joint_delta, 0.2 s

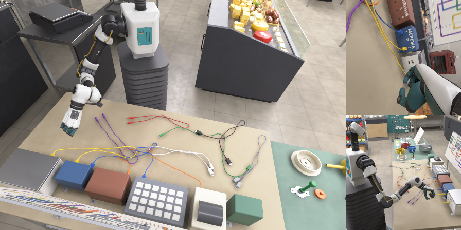R joints 3 37 109 0 -77 9, 441 -496 74, -7 -52 -85, 99 -15 0, 5, tips 18 32 106, 18 61 107, 7 43 74, -10 40 66, -22 39 59. Torso joints 328. Base. Camera 1145 -221 910, -61 26 -75, 32 95 7

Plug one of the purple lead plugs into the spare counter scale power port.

R532435489423431539501t500499500i500501500m499500500r500500500l500500500 B500500500
